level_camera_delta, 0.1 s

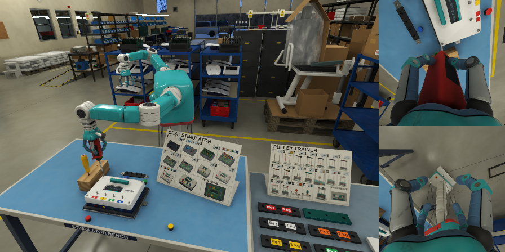R -536 478 1739, 1 100 0, 99 -1 15, 72, tips 0 -43 123, 43 0 123, 0 43 123, -43 0 123. L -476 567 869, -1 100 1, 21 1 -98, 35, tips 0 24 121, 24 0 121, 0 -24 122, -24 0 122. Base. Camera 800, -1 45 89, 100 2 0

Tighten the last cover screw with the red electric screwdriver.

R500500500500500500499t500500499i500500499m500501500r500500500 L501500500500500500485t500470480i460503468m498540470r542503466 B500500500
